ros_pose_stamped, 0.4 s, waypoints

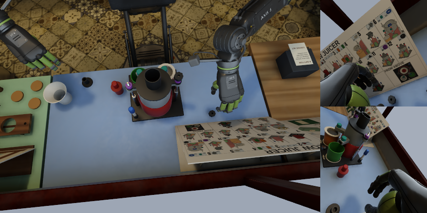R 361 -340 1013, 1 1 -100, 76 64 1, 21, tips 15 29 124, 24 65 125, 6 65 125, -10 40 66, -21 39 59. L 552 217 942, -1 1 -100, -99 -16 1, 46, tips 15 -16 124, 22 -77 125, 4 -78 125, -13 -78 122, -27 -80 109. Base. Camera 722 1 1513, -29 2 -96, 13 99 -2
right_pose: {position: {x: 0.3609, y: -0.3398, z: 1.0125}, orientation: {x: 0.422, y: 0.907, z: 0.004, w: 0.001}}
right_gripper: {position: 0.0206}
right_thumb: {thumb_x: 0.0153, thumb_y: 0.0290, thumb_z: 0.1239}
right_index: {index_x: 0.0243, index_y: 0.0647, index_z: 0.1255}
right_middle: {middle_x: 0.0064, middle_y: 0.0645, middle_z: 0.1255}
right_ring: {ring_x: -0.0096, ring_y: 0.0403, ring_z: 0.0657}
right_little: {little_x: -0.0211, little_y: 0.0386, little_z: 0.0594}
left_pose: {position: {x: 0.5519, y: 0.2165, z: 0.9420}, orientation: {x: -0.760, y: 0.649, z: 0.008, w: 0.001}}
left_gripper: {position: 0.0464}
left_thumb: {thumb_x: 0.0153, thumb_y: -0.0162, thumb_z: 0.1241}
left_index: {index_x: 0.0215, index_y: -0.0772, index_z: 0.1255}
left_middle: {middle_x: 0.0037, middle_y: -0.0779, middle_z: 0.1252}
left_ring: {ring_x: -0.0126, ring_y: -0.0778, ring_z: 0.1221}
left_little: {little_x: -0.0273, little_y: -0.0798, little_z: 0.1094}
base: {forward: 0.0000, left: 0.0000, turn_left: 0.000}

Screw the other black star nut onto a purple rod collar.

right_pose: {position: {x: 0.3607, y: -0.3397, z: 1.0124}, orientation: {x: 0.422, y: 0.907, z: 0.004, w: 0.001}}
right_gripper: {position: 0.0209}
right_index: {index_x: 0.0244, index_y: 0.0652, index_z: 0.1256}
right_ring: {ring_x: -0.0096, ring_y: 0.0404, ring_z: 0.0655}
right_little: {little_x: -0.0208, little_y: 0.0386, little_z: 0.0594}
left_pose: {position: {x: 0.5650, y: 0.2397, z: 0.8163}, orientation: {x: -0.894, y: 0.449, z: 0.001, w: 0.001}}
left_gripper: {position: 0.0466}
left_thumb: {thumb_x: 0.0153, thumb_y: -0.0162, thumb_z: 0.1242}
left_middle: {middle_x: 0.0037, middle_y: -0.0778, middle_z: 0.1252}
left_little: {little_x: -0.0271, little_y: -0.0795, little_z: 0.1098}
base: {forward: 0.0000, left: -0.0002, turn_left: 0.000}
